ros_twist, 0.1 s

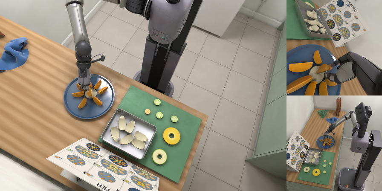R 466 -217 101, 0 0 -100, 92 38 0, 12, tips 13 22 104, 13 56 106, 6 37 63, -8 34 56. Base. Camera 800 160 1016, -42 -11 -90, -44 89 10

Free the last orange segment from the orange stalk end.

twist: {linear: {x: 0.007, y: 0.000, z: -0.008}, angular: {x: 0.00, y: 0.00, z: 0.35}}
gripper: {position: 0.010}
thumb: {thumb_x: 0.002, thumb_y: 0.022, thumb_z: -0.003}
index: {index_x: 0.000, index_y: -0.030, index_z: 0.000}
middle: {middle_x: 0.000, middle_y: 0.000, middle_z: 0.000}
ring: {ring_x: 0.000, ring_y: 0.000, ring_z: 0.000}
cmd_vel: {linear: {x: 0.000, y: 0.000}, angular: {z: 0.00}}
